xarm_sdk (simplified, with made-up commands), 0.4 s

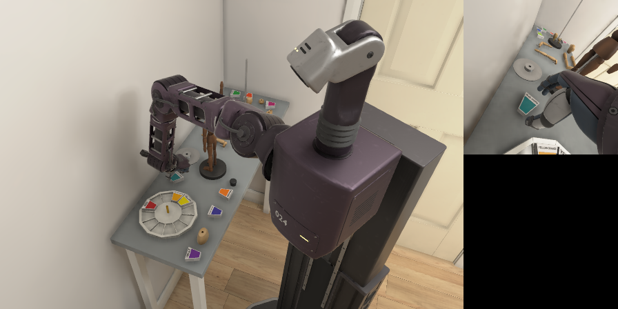R 43 -597 56, 4 -21 -98, -98 -22 0, 53, tips 13 6 104, 20 73 105, 6 72 105, -8 34 56, -17 33 50. Base. Camera 493 254 1042, -46 -56 -69, -77 64 0
arm.set_servo_cartesian([43.2, -596.8, 56.5, 179.8, -12.5, -77.1])
arm.set_gripper_position(564)
arm.move_thumb(12.6, 6.4, 104.5)
arm.move_index(19.9, 72.7, 105.5)
arm.move_middle(5.5, 72.2, 105.3)
arm.move_ring(-8.0, 33.8, 55.7)
arm.move_little(-17.5, 33.2, 50.2)
base.move(0.0, 0.0, 0.0)

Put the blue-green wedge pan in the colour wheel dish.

arm.set_servo_cartesian([38.8, -608.1, 52.8, 180.0, -14.2, -79.2])
arm.set_gripper_position(565)
arm.move_thumb(12.7, 6.3, 104.5)
arm.move_index(19.9, 72.9, 105.5)
arm.move_ring(-8.0, 33.9, 55.8)
arm.move_little(-17.3, 33.2, 50.2)
base.move(-0.1, 0.0, 0.0)
